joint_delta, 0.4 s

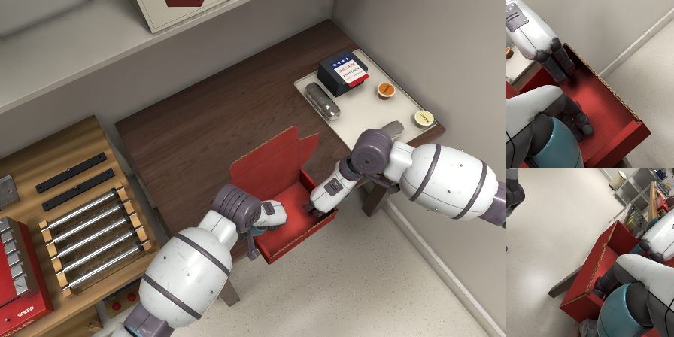R joints 20 46 -29 105 68 -70 -70, 517 -249 779, 19 -12 -97, -4 99 -14, 4, tips 22 50 151, 30 74 154, 6 74 154. L joints 53 26 -72 98 53 -68 -31, 547 -50 786, 14 27 -95, 3 96 27, 62, tips 21 -17 153, 30 -99 154, 5 -99 154. Torso joints 557. Base. Camera 263 86 1754, 42 -20 -89, -51 -86 -5

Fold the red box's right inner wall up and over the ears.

R477502528485567534440496t503529487i499479492m501489495 L518505511533512467519499t500498500i500499501m500500500 B500500500
